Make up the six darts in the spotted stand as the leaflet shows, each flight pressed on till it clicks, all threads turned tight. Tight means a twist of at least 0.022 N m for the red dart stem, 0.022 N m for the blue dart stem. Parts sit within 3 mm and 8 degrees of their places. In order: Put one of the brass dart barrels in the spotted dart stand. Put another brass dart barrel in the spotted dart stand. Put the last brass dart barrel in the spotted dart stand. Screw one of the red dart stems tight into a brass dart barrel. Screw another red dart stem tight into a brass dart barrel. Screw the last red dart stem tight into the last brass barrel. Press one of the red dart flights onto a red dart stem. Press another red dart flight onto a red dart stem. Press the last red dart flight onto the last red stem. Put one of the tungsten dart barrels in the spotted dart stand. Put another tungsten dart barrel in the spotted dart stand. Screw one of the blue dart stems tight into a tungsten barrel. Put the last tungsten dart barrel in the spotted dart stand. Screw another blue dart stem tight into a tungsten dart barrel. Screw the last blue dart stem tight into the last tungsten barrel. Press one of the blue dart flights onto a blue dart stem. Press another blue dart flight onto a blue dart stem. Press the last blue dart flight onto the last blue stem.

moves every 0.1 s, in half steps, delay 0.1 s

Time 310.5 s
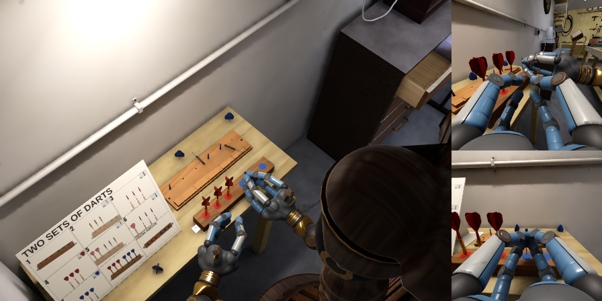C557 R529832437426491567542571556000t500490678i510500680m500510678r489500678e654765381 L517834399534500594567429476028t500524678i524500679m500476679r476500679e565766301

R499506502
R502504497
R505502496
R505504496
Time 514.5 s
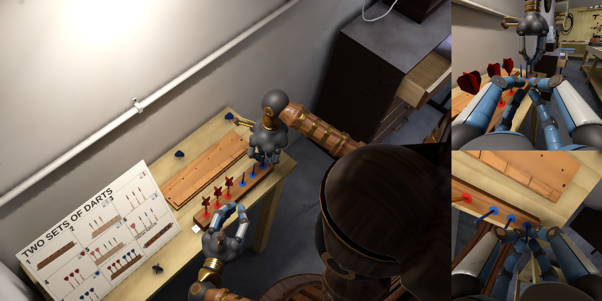C557 R544830458500600500589500545016t500482679i518499679m501518679r482501679e633767404 L520830407535502594567429477018t500519679i518500678m500481679r481500679e569766302

hold
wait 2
R500484500502498501500t500498500i502501500m500502500r497500500 L504484498498498506500t500502500i502500500m500498500r498500500
R498470499501496503500 L507466497494496515500
R502460497498494506500r498500500 L509444497492494526500
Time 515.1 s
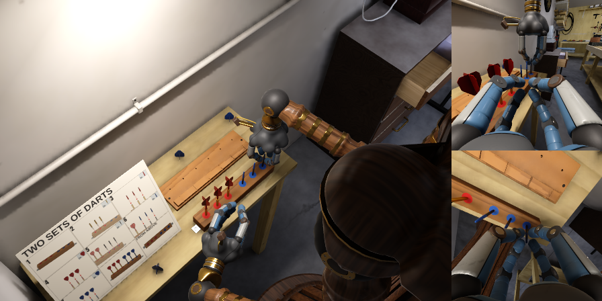C557 R544827458500600500589500546019t500480679i520500679m500519679r480500679e633767403 L520828407534504594569431478020t500520679i519500678m500480679r481500679e573765298

R509458497498494510500i501500500 L514426497490492532500
R515460496492490521500 L513414502487492540500
R521466495485484536500 L506410509484492547500
R525470495483478546500 L497410518482494551500
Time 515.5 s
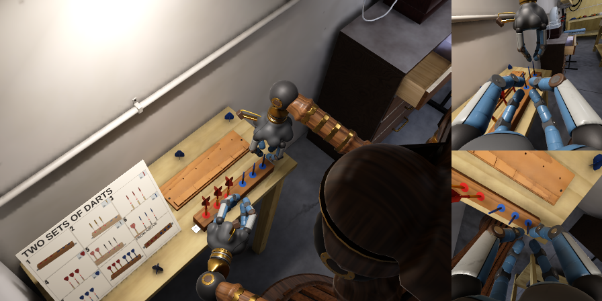C557 R545819457487599495585514552021t500480679i521500679m500520679r479500679e639767399 L522812407525521594587451488022t500521679i520500678m500479679r479500679e588759287

R529468493484474555500 L475432546477496555500
R532466493484474562500 L449460577475498558500
R532464493485474567500 L432478594473502557500
R533464491489476572500 L427490598470504554500
